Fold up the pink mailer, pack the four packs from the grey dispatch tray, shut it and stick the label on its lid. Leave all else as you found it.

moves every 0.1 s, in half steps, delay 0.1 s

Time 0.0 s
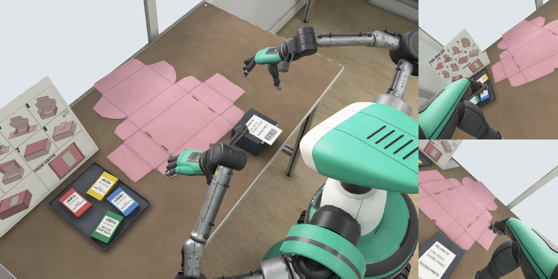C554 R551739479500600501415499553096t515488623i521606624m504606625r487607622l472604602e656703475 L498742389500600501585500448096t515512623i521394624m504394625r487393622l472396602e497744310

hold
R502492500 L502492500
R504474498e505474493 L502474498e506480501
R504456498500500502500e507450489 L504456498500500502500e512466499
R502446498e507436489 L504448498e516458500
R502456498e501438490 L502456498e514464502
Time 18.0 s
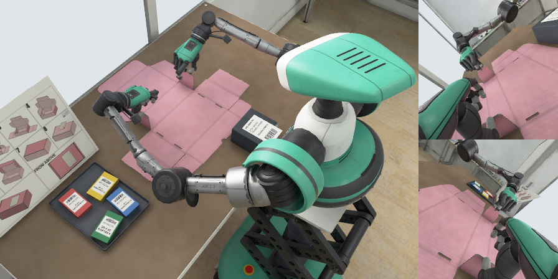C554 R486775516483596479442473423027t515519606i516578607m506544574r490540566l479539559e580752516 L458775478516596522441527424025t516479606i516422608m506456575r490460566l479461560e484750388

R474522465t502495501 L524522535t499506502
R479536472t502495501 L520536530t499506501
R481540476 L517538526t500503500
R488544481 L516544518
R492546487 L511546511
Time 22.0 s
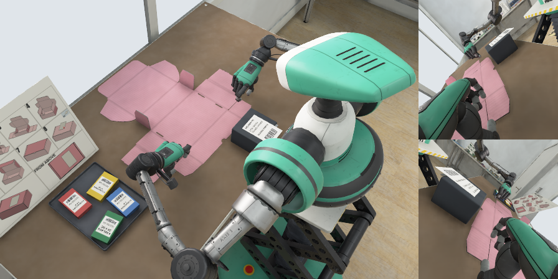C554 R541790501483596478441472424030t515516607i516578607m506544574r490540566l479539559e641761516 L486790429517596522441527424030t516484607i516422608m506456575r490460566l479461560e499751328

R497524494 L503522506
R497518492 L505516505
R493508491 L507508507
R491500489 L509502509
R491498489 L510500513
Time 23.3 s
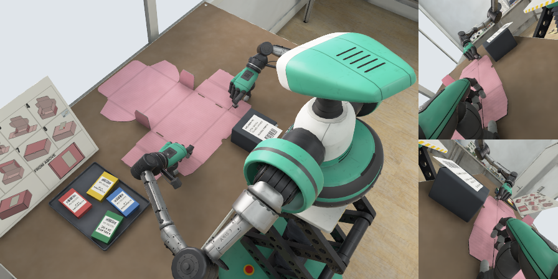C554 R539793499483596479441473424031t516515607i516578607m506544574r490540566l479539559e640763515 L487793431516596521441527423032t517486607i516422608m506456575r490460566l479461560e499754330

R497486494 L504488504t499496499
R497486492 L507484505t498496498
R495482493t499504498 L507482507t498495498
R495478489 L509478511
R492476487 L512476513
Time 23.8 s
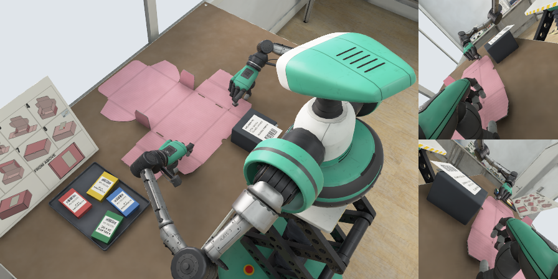C554 R538789498483596479441473424031t517514608i516578607m506544574r490540566l479539559e639762516 L488790432516596521441527423032t516486608i516422608m506456575r490460566l479461560e498753330

R490476483t498505498 L514474516t498494497
R486474480 L516474520
R483476476 L519476524t498494497
R481480474 L521480528
R479484472t499504499 L524484531
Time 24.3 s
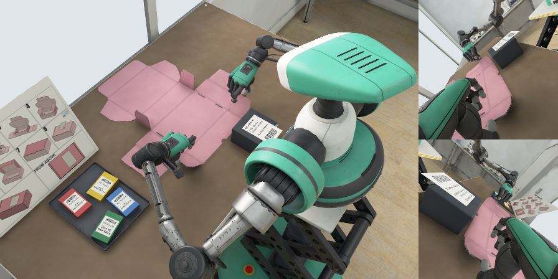C554 R536781495483596479441473424029t516517606i516578607m506544574r490540566l479539559e635761518 L490781434515597521441526423028t516482606i516422608m506456575r490460566l479461560e497752332

R476486469 L524488533t499498499
R474490467t500501500 L524492535t499501500
R472492467t500499500 L525494537t500503501
R470496465t501497501 L525498537t500504502
R470500463 L527502539t500505502
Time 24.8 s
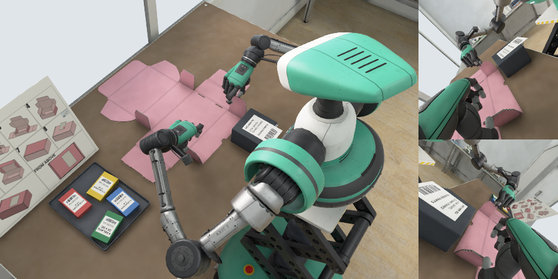C554 R530776487483596479441473424025t515520605i516578607m506544574r490540566l479539559e628764518 L497776442516596522441527424025t515479605i516422608m506456575r490460566l479461560e494756339

R471506463t501496501 L527510539t500506502e493514527
R474514465t501495501 L524516535t500507502
R476524469t501494502 L522528532
R479536474 L519536528t500504500
R486542480 L516542520
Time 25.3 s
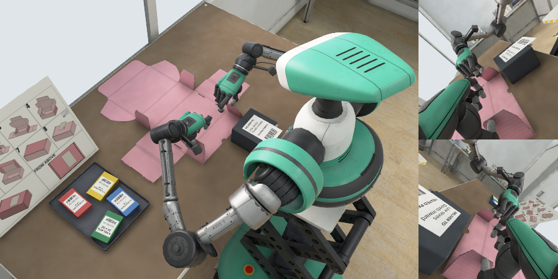C554 R523780478484596478441473424031t516515607i516578607m506544574r490540566l479539559e621768516 L503780452516596521441527424032t515486607i516422608m506456575r490460566l479461560e493761346

R490546485t500499500 L512546513t501500500
R495546491 L507546507
R498542496 L502542504
R498530500t500501500 L500530500t500499499
R498514500 L500514500
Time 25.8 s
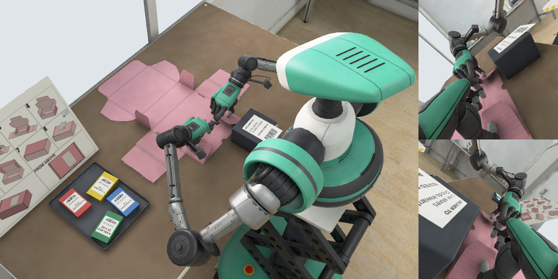C554 R521791476484596478441473424032t516514607i516578607m506544574r490540566l479539559e622771513 L505791454517596522441527424031t516486607i516422608m506456575r490460566l479461560e496764346

R502490504 L498492496
R509460511 L493464491
R512438517t500501499 L488440485
R514430518 L488430481
R514430518 L486428482t501500500
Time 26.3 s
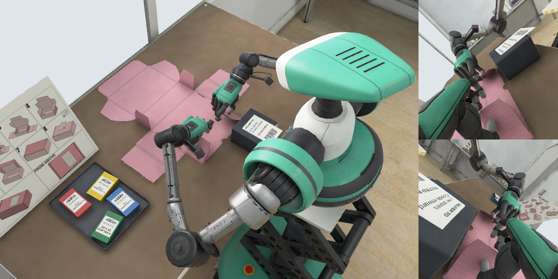C554 R523783478483596478441472424030t516516607i516578607m506544574r490540566l479539559e622768516 L503783452516596522441527424030t516484607i516422608m506456575r490460566l479461560e494760344

R514430518 L486428482t500499500
R524444529 L476442471t500499500
R540466552 L462466448t499500500
R553486570 L450484431
R553494576 L443492428t500501500
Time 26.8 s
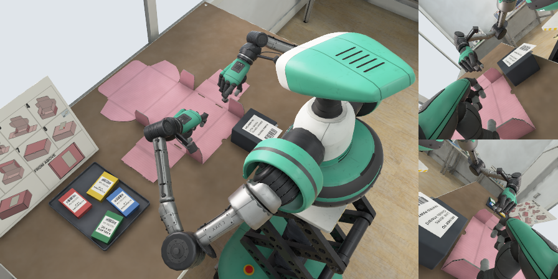C554 R530769488483596478441472424029t516517607i516578607m506544574r490540566l479539559e629761520 L496769442516596522441528424030t516484607i516422608m506456575r490460566l479461560e493752337

R542504580e545472507 L434502439
R522518584 L424518455
R506530588 L418530469
R496538587 L415536480
R492540584 L416538484
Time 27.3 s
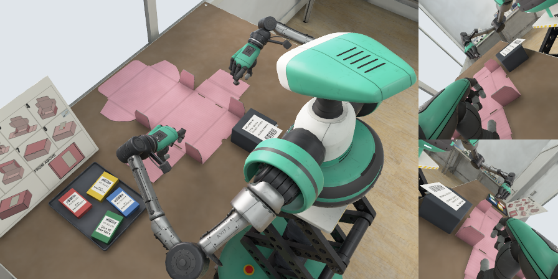C554 R538772510483596478441472424029t516517607i516578607m506544574r490540566l479539559e634758521 L477772430517596522441528424030t516484607i516422608m506456575r490460566l479461560e494751334

R494538583 L418540484
R494538583t500499500 L417540482500500500500
R494540583 L417538482
R494530565 L436530487
R498514530 L469516496
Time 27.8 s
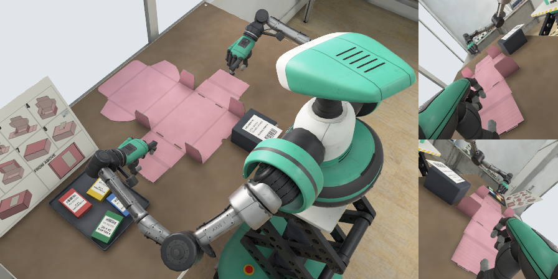C554 R536782532483596477441472424030t516516607i516578607m506544574r490540566l479539559e625759522 L455782425518596523442529424030t516484607i516422608m506456575r490460566l479461560e490754344

R501502506
hold
hold
hold
R498500500 L498500500
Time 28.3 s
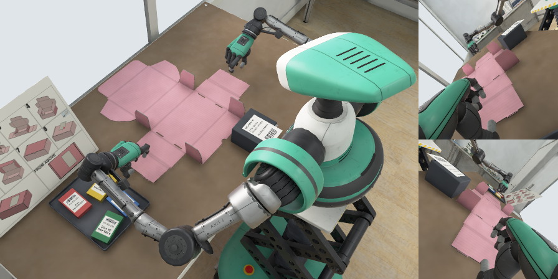C554 R536783534483596478441472424030t516516607i516578607m506544574r490540566l479539559e624759522 L453783425517596522441528424030t516484607i516422608m506456575r490460566l479461560e490754345

R498500500 L498500500
L498500500
hold
hold
R498518496 L505518505e500500498
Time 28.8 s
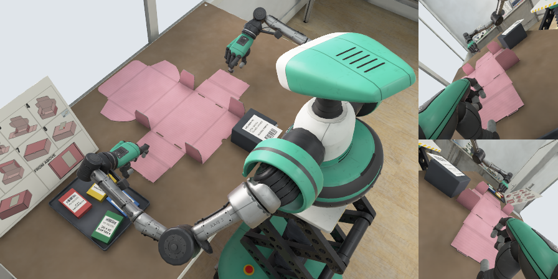C554 R536783534483596478441472424030t516516607i516578607m506544574r490540566l479539559e624759522 L452783425517596522441528424030t516484607i516422608m506456575r490460566l479461560e490754345

R495536491 L507536509
R495540489 L507540507
R495530493 L505532507
R497526494 L505526505
R497520494 L504520504
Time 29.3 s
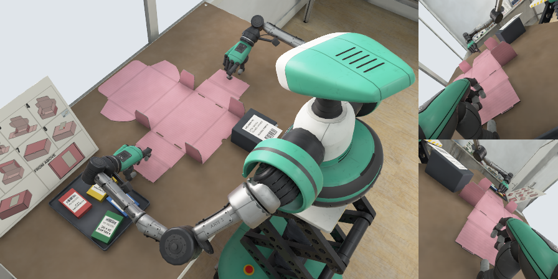C554 R535792532483596478441472424030t516516607i516578607m506544574r490540566l479539559e624762520 L454792427517596522441528424030t516484607i516422608m506456575r490460566l479461560e491757346

R495512493 L505512505
R493504491 L507504509
R490502487 L510502513
R490502487 L510502513t500499500
L507502509
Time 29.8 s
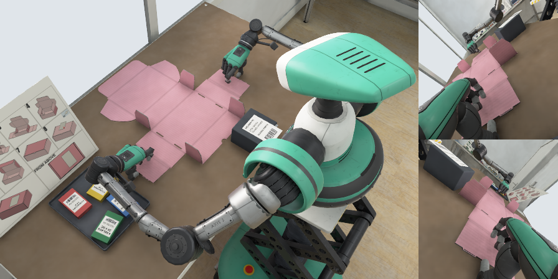C554 R533793530483596479441473424030t516515607i516578607m506544574r490540566l479539559e623763520 L455793429517596522441528424031t516485607i516422608m506456575r490460566l479461560e491758346

Rt500501500
R498502496
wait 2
R498498496 L502500502t500498499
R498494496t499502499 L502496502
R498490496 L502490502
R497486494t499503499 L502486504t500498499
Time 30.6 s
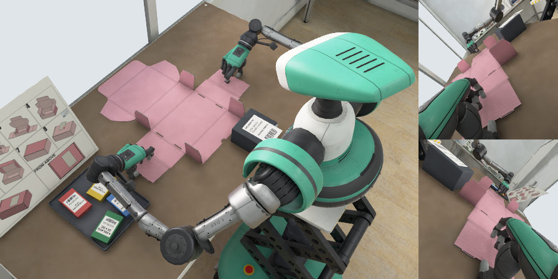C554 R533793530483596478441473424031t516515607i516578607m506544574r490540566l479539559e623763520 L455793429517596522441528424031t516485607i516422608m506456575r490460566l479461560e491757346

R497482494 L505482505
R495478493 L507480507t499497499
R493474491t499504498 L509476509
R490472487t499504498 L512474513
R488472483 L514472516
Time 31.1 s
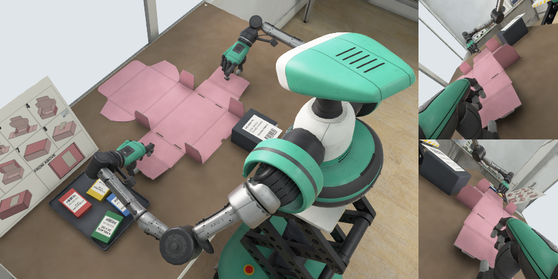C554 R532787529483596479441473424031t516515607i516578607m506544574r490540566l479539559e623761521 L456787430516596522442527424031t516485608i516422608m506456575r490460566l479461560e490756346

R486474480t499504498 L516472520t499496498
R486472482t500499500 L514472520
R486472480 L514472520
R483474476 L519474524t500501500
R481478472 L521478526
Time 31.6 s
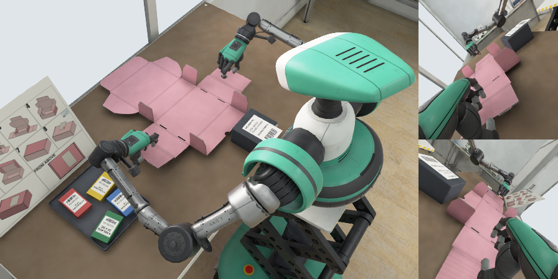C554 R528780523483596478441472424029t515517606i516578607m506544574r490540566l479539559e620761521 L460780436517596522441528424027t515481606i516422608m506456575r490460566l479461560e489756348

R478482470t500499500 L524482529t500502500
R476484469e486496502 L524484531
R474490467 L526490535
R474494465 L526494535t501501500
R481506472 L521504528t501502500
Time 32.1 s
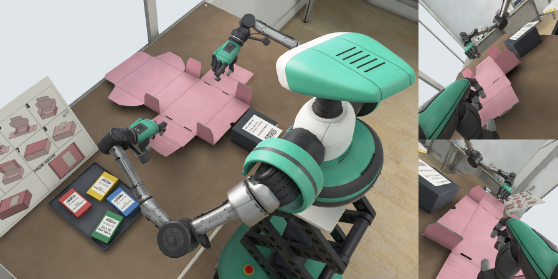C554 R521777514483596478441472424029t515517607i516578607m506544574r490540566l479539559e616761521 L467777445517596522441528424029t516483606i516422608m506456575r490460566l479461560e489757352

R486510484 L514510518
R493508491 L509508509
hold
R502500500
hold
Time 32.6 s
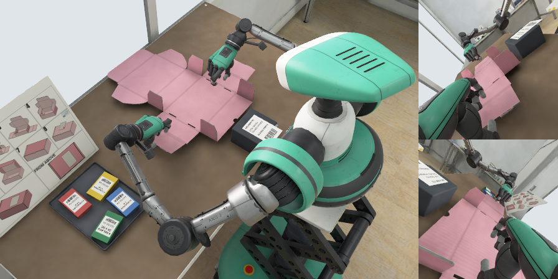C554 R519778512483596478441472424029t515517607i516578607m506544574r490540566l479539559e615762520 L469778447517596522441528424030t516484607i516422608m506456575r490460566l479461560e489758353

hold
Lt499500500
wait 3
R514494537 L498514496
R527488573 L495530493
R533486589 L495536491
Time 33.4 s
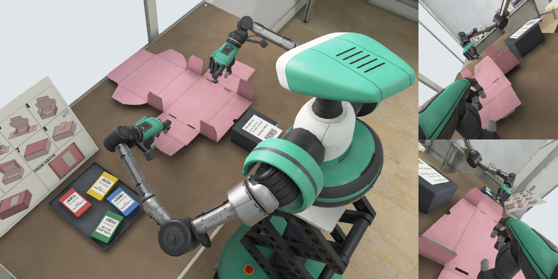C554 R522777520483596478441472424029t515517607i516578607m506544574r490540566l479539559e616761521 L469782446517596522441528424030t516484607i516422608m506456575r490460566l479461560e490759352

R535490589 L495534491
R540500584502498500500 L493532491e501500494
R544510579502496500500 L491528491
R549522577500496498500 L489524491
R551526577500496498500 L489520489
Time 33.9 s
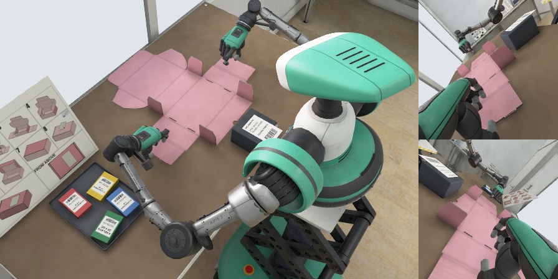C554 R533778542483596478443472423029t515517607i516578607m506544574r490540566l479539559e616756524 L466790444517596522441528424030t516484607i516422608m506456575r490460566l479461560e491760351

R553528574502494500500 L486508486500496500500
R548526569502494500500 L484496484500490500500
R529516541 L489494489
R510506513 L495496495
hold
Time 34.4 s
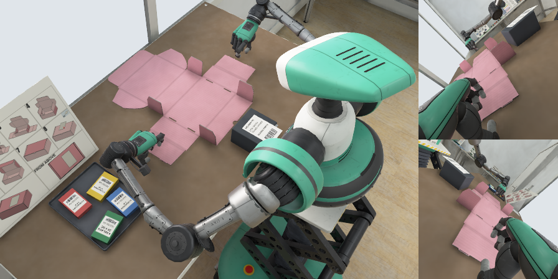C554 R543783555484596477445472421029t515517607i516578607m506544574r490540566l479539559e614753526 L463790441516596523445528422030t516484607i516422608m506456575r490460566l479461560e491759349

hold
R495518495 L511500509
R491536489 L518500516500498500500
R491538489 L516506514
R493530493 L509512507
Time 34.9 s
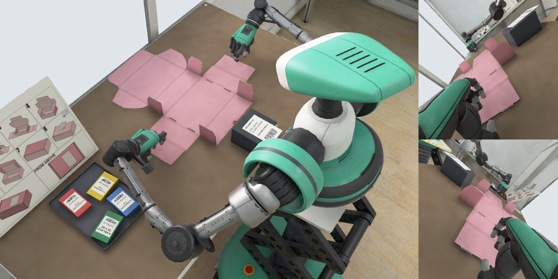C554 R542789554484596477445472421029t515517607i516578607m506544574r490540566l479539559e614755525 L466791443516596523445528421030t516484607i516422608m506456575r490460566l479461560e492760349

R495524495 L504514504
R497520492500498500500 L502514504
R497512490 L505508507
R493504489 L507504511
R493502489 L510502513
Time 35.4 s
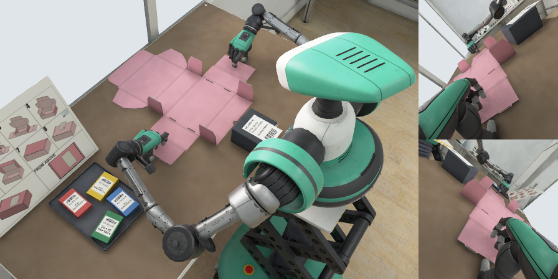C554 R540793552484596478446473420029t515516607i516578607m506544574r490540566l479539559e613756524 L467793445516596523445528421030t515484607i516422608m506456575r490460566l479461560e492761350

R493502489t501499500 L509502511t501500500
R495502493 L505502507500500500500
Lt501499500
R498504496
Rt501501500
R498502496
R498498496 L502498504t500498499
R497494494 L502494504
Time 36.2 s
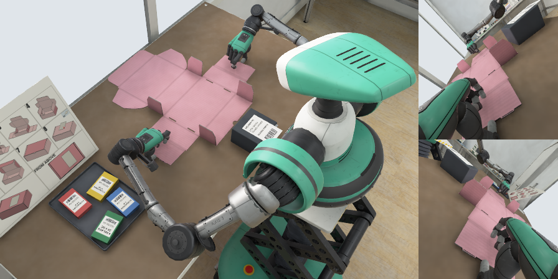C554 R540793551485596478446473420031t516515607i516578607m506544574r490540566l479539559e614757524 L468793446515596523445527421031t516485607i516422608m506456575r490460566l479461560e492761350

R495490495t501502499 L502490504
R495486495e504494504 L504486504
R495482493t499503499e506492503 L507482505t499497499
R495480491 L507480507
R493476489t498504498 L509476511
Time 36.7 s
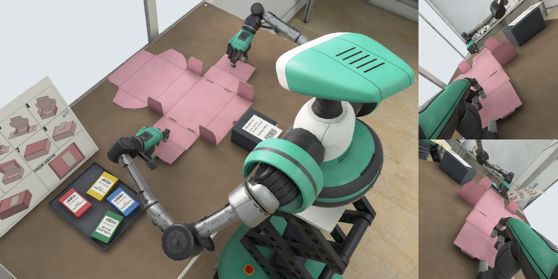C554 R539790550485596478446473421032t517514608i516578607m506544574r490540566l479539559e615755524 L468790446515596523446527421031t517485608i516422608m506456575r490460566l479461560e491761350

R492476487 L512478513t499496498
R493486489 L509486511
Lt499495498
R495502495t499503499 L507500507
hold
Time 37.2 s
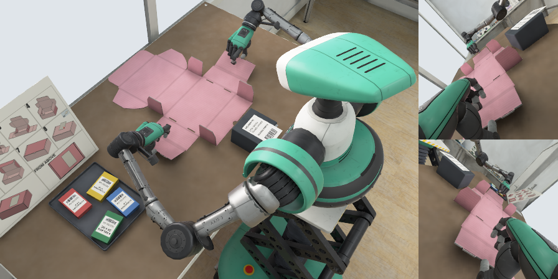C554 R539786549485596478445473421030t516516607i516578607m506544574r490540566l479539559e615755525 L469786447515596523446527421031t516485607i516422608m506456575r490460566l479461560e491760351

Lt499496498
R493500493 L507502509
R491492489 L510492515
R486482482 L514482520t498496498
R483478476 L519478526
